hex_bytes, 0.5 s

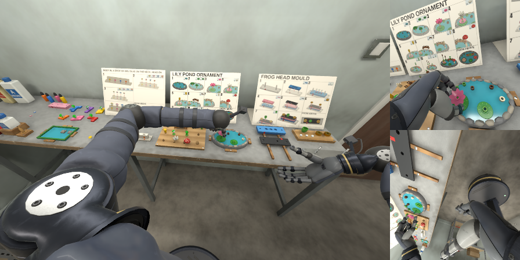R 341 417 296, -92 4 39, 0 99 -11, 96, tips 15 -12 123, 21 106 124, 4 106 125, -13 107 122, -28 104 102. L 140 478 513, 33 94 10, 28 0 -96, 22, tips 15 -20 124, 15 -70 125, 7 -44 68, -10 -41 60, -22 -40 55. Base. Head 35 42. Camera 546, 0 67 74, 100 0 0

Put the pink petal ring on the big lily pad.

8008008008008008000008008008008008008008008008008008008008008008007E48008457D782E7F1EF1800800800800800800800800800800800800800800800800800800800800
